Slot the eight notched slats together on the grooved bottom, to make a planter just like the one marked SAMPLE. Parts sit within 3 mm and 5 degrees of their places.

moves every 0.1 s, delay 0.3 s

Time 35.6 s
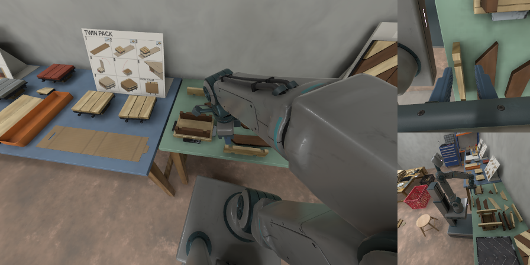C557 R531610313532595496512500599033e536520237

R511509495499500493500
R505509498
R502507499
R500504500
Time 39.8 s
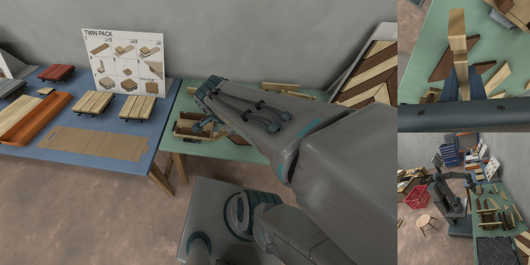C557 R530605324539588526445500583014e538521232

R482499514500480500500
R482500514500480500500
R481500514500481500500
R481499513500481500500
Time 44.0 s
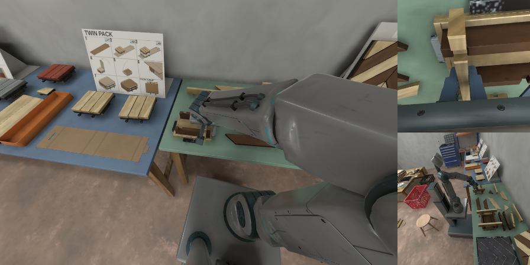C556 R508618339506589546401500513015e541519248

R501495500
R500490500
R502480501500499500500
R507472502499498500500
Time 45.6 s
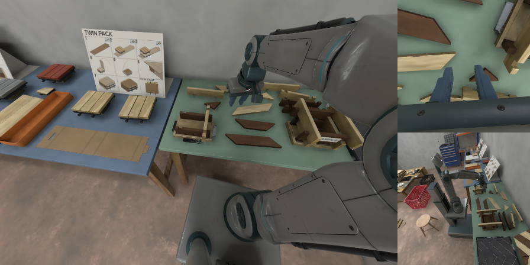C557 R545601354495599515404500472032e546518261

R550500519490485494500
R551500520490485494500
R550500520490485493500
R551501520491485492500
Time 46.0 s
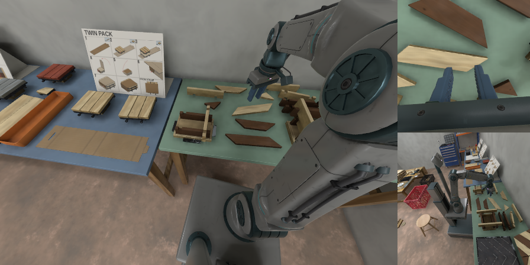C557 R566601363500600499413500451032e548522279

R551500519491485492500
R552499520491485492500
R552500521492485491500
R552500521493485490500
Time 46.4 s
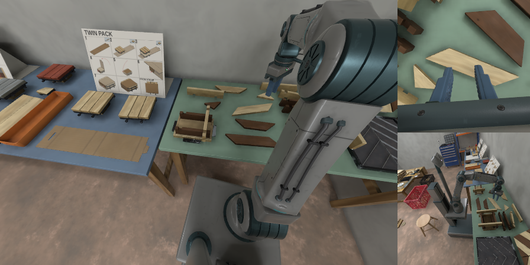C557 R585601370510599488424500435032e552529297

R551499521493485490500
R551499522494485490500
R550502521494485490500
R548506520495485490500
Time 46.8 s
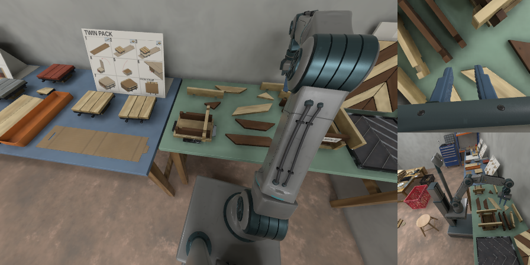C557 R607600379526594480440499420032e559538311

R541513518496487491500
R534518515498490492500
R525522511499493494500
R516523508499495496500
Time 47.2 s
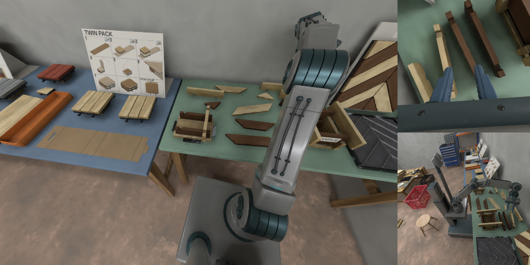C557 R627602388542588479458499409032e565549321

R508519504500497497500
R502513502
R500506500
hold
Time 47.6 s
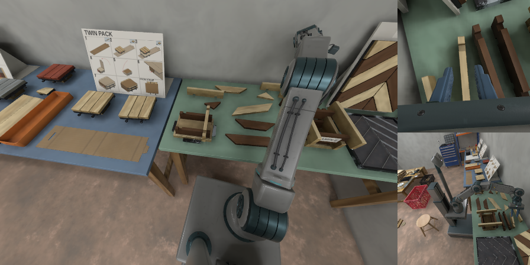C557 R636611392551584481467499406032e568553325

hold
hold
hold
R500504499
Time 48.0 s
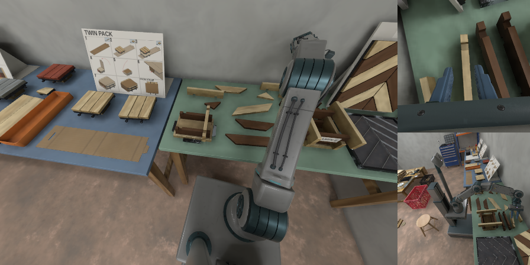C557 R637614393552584482468500405032e567553325

R500509498
R500515498
R499519498
R499520499
R500517500
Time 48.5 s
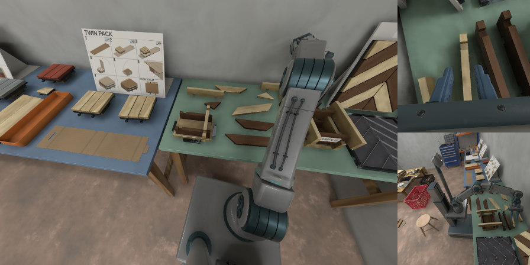C557 R637616392552584482468500405032e567553325

R500513500
R500508500
hold
R500501500
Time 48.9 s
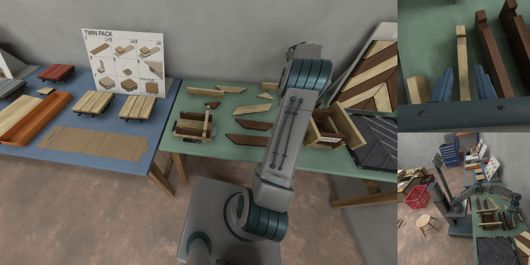C557 R637625392552584482467500405032e567554326

R500500500500500501468
hold
R500500500500500500500
hold
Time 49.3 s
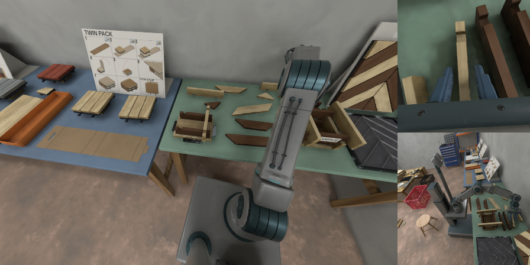C557 R637625392551584482468500405014e567555326

hold
hold
R500494500
R499487499
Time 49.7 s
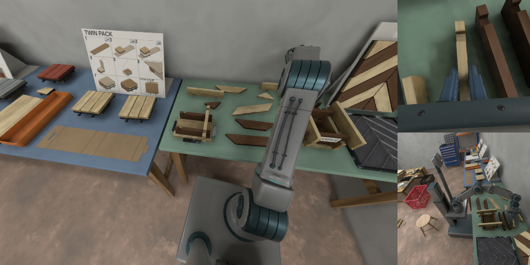C557 R637625392551584482468500405014e567555326

R495476498500499500500
R490468497500497500500
R481462495500493500500
R473461492500490500500
R463467489500488500500
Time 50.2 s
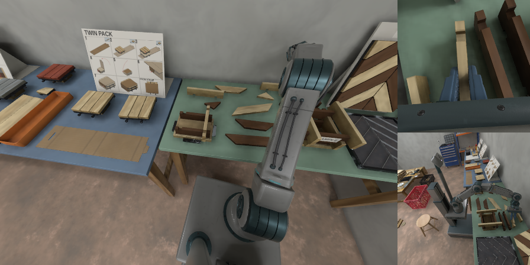C557 R634617391552584483469500405014e566551323

R456476487500486500500
R451486486499484500500
R448493485499483500500
R446498485500482500500
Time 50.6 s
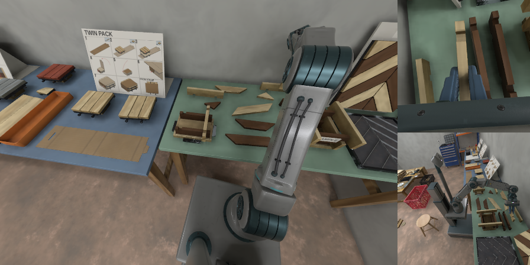C557 R623604388553584491483500401014e557537310

R446499485500482500500
R446499485500483501500
R446500485500483501500
R446500484500482500500
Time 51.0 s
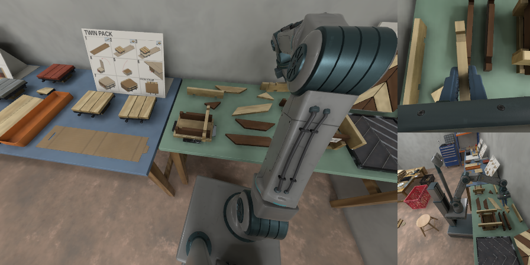C557 R601601381555584505509500400014e549527293

R446500485499482500500
R445500485499482500500
R445500485500483501500
R446499484500483501500
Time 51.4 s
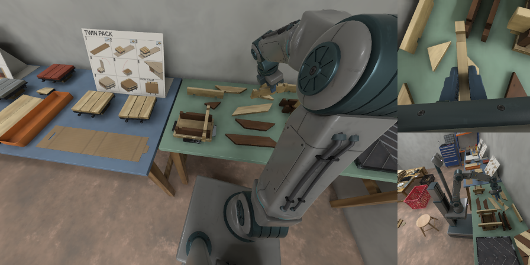C556 R578601374551584519535500406014e545521279

R446500485500482500500
R445500485500482500500
R445500484500482500500
R445499484499482501500
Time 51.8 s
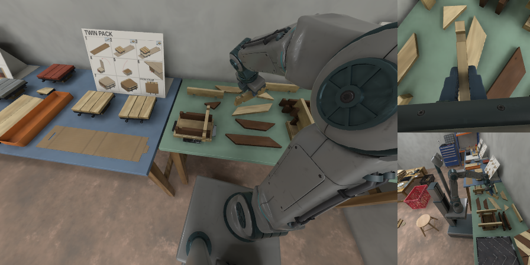C557 R555601368545584531557500418014e543519267

R445499484499482501500
R444500484500482500500
R444500484500482500500
R444500484500482500500
